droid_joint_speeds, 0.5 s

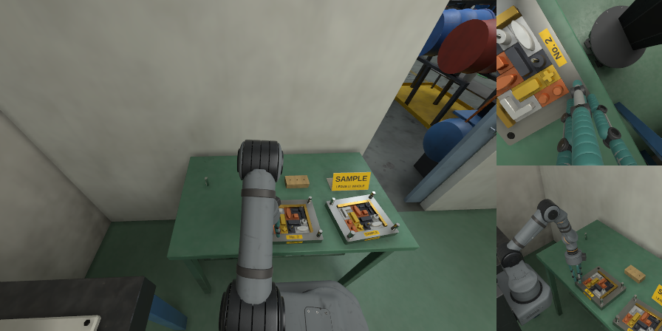R joints -82 89 51 114 -46 26 102, 395 47 890, -8 -24 -97, -97 -21 13, 28. Torso joints 860. Base. Camera 20 165 1695, 70 -3 -72, -4 -100 0

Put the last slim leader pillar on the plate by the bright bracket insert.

[0.03, -0.03, -0.07, 0.04, 0.04, 0.03, -0.06, 0.77, 0.000, 0.000, 0.000, 0.000]
